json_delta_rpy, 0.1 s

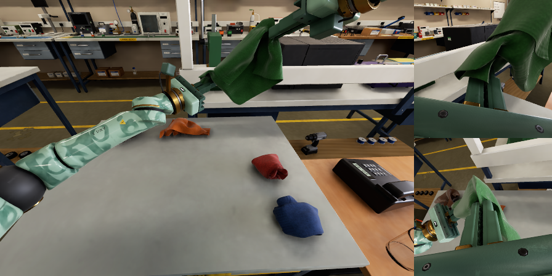R 599 -175 1227, 76 44 -47, 40 -90 -20, 3. L 674 -41 1090, 62 -78 11, -74 -62 -28, 2. Base. Head -3 40. Camera 200 -4 1272, 76 -4 -64, -5 -100 0

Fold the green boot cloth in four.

{"right": {"position": {"x": -1.4, "y": -6.0, "z": -9.5}, "rotation": {"roll": -0.5, "pitch": -0.1, "yaw": 1.3}}, "left": {"position": {"x": -3.0, "y": 6.8, "z": 8.6}, "rotation": {"roll": 3.0, "pitch": 0.9, "yaw": 2.2}, "grip": 0.00}}
